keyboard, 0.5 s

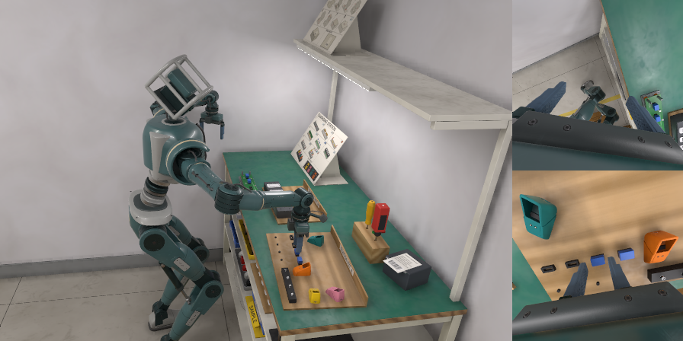R 206 948 1372, 0 100 0, 11 0 -99, 38. L -197 814 2173, 1 100 0, 91 -1 -41, 110. Base. Camera 997, 2 42 91, 100 -5 0

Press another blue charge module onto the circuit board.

R> a1 f21
